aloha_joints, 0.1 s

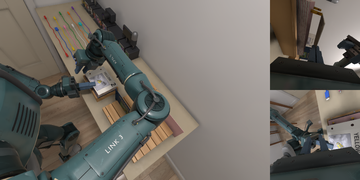R joints 80 -1 -91 79 -70 74 -3, 334 158 164, -42 32 -85, 87 -11 -47, 26. L joints -12 46 -52 121 85 37 -152, 352 105 98, 90 -44 2, 0 5 100, 1. Torso joints 432. Base. Camera 209 -249 665, 43 31 -85, 74 -65 14
[-0.206, 0.801, -0.908, 2.109, 1.482, 0.638, -2.658, 0.01, 1.402, -0.025, -1.581, 1.385, -1.229, 1.285, -0.050, 0.24, 0.432, 0.000, 0.000, 0.000]

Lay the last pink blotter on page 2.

[-0.204, 0.808, -0.905, 2.107, 1.480, 0.637, -2.648, 0.00, 1.401, -0.004, -1.580, 1.400, -1.227, 1.288, -0.055, 0.24, 0.432, 0.000, 0.000, 0.000]
